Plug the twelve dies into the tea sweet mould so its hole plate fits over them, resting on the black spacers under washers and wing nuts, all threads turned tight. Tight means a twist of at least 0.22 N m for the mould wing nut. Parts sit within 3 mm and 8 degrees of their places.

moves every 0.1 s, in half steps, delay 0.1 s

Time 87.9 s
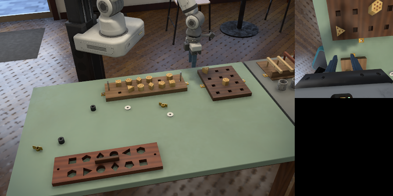C538 R548691566499600500517500401041e498558594

R591528519
R562556513
R531570507
R511562501
R500538500
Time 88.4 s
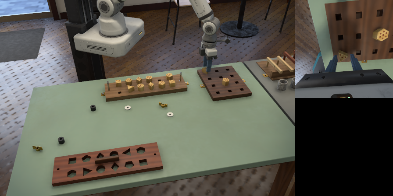C538 R565702569499600500517500401041e512570595

R498516499
hold
R500500500
hold
R500498500500500500480
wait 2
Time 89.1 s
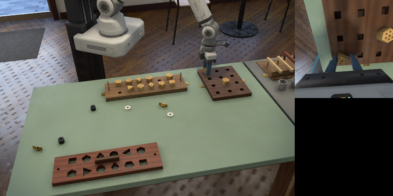C538 R565706569500600500517500401041e514573593

R500500500
hold
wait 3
R500488500
R500466500
R500444500500508500500
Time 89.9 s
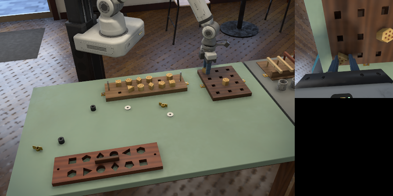C538 R565705569500600500517500401030e514573594

R498432501500524500500
R491432498500534500500
R480442496500538500500
R464458492501538502500
R448476488500540500500
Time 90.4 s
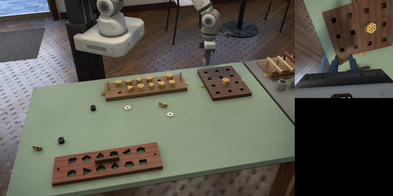C538 R563690569500600500496500400030e506563597

R435488486500540500500
R426496484500538500500
R426498482501538502500
R424500483501538502500
R424498483500538500500
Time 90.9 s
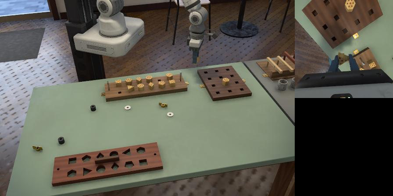C538 R547686565500600500462500407030e497556595

R424498483500538500500
R424500483500540500500
R424500483500540500500
R424500483501538502500
R426498482501538502500
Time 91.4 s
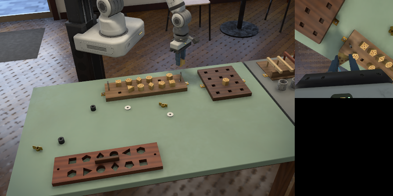C538 R527686561500600500433501426030e487551593

R426500482500538500500
R424500483500538500500
R429506486500538500500
R440514489499538502500
R457532490499538502500
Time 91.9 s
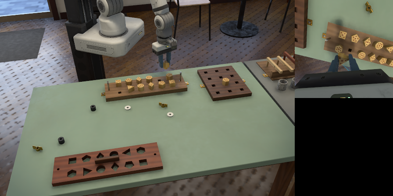C538 R508687556501600501412501453030e477548589

R473550493500538500500
R487558498500534500500
R496552499500524500500
R501536502500514500500
hold
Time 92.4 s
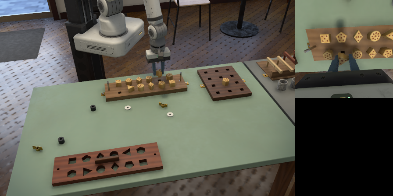C538 R502698555500600500402500481030e480554581

hold
hold
hold
R499510498
R498520499
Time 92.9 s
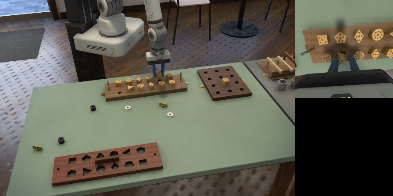C538 R502700555500600500401500484030e482555580

R498526499
R500524500
hold
R500506500
hold
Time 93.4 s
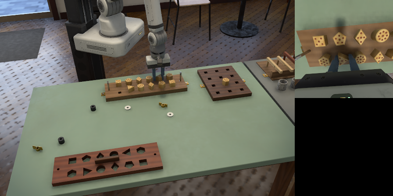C538 R502705555500600500401500484030e484559576

hold
R500502500500502500510
hold
R500502500500500500500
hold
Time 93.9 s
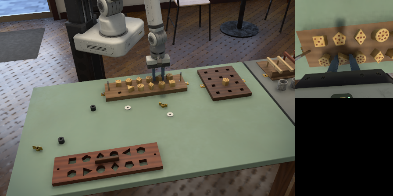C538 R502706555500600500401500484037e484559576

R500498500
hold
R500486500
R500466500
R504446499500490500500
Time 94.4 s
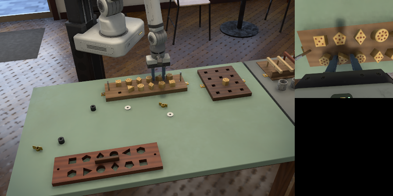C538 R502704555500600500401500484040e484558577

R512434498500476500500
R530442495500466500500
R552460493500462500500
R572480489500460500500
R584494487500460500500
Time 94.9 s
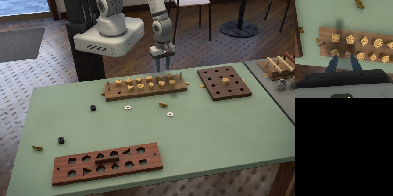C538 R509691554500600500408500460040e480551586

R588500488500462500500
R590500488500462500500
R590500488500460500500
R590500488499460498500
R590500488499462498500
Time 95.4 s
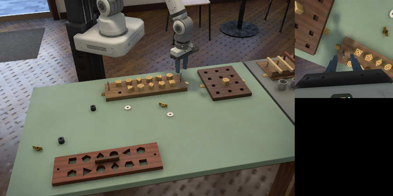C538 R532690550499600500428500431040e490556586

R590500488500462500500
R590502488500460500500
R590502488500460500500
R590500488501462498500
R590500488501462498500
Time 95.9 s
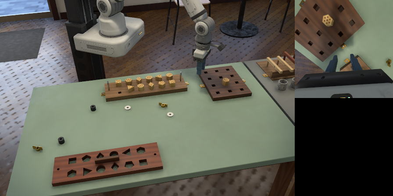C538 R555691547499600500456500410040e502565585

R590500488499462498500
R590500488500460500500
R584506489500460500500
R574518488499462498500
R554536492499462498500
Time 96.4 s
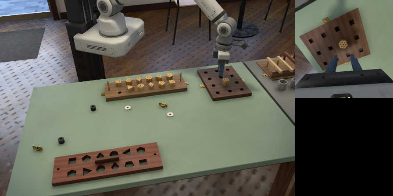C538 R578691544499600501489501401040e513578584

R534554494499462498500
R516562497500468500500
R504556501500478500500
R501538502499488498500
R498516501499494498500
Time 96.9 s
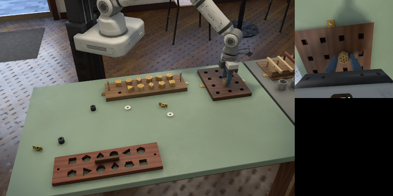C538 R584704543499600501516501401040e520592582

hold
R500498500
hold
R500500500500500500480
hold
hold
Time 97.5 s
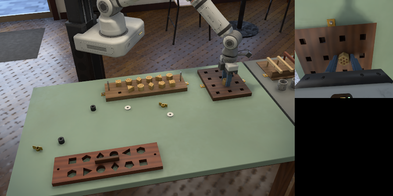C538 R584706543500600501518501402039e520593581

hold
hold
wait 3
R500486500
R500466500500502500500
R498438499500508500500
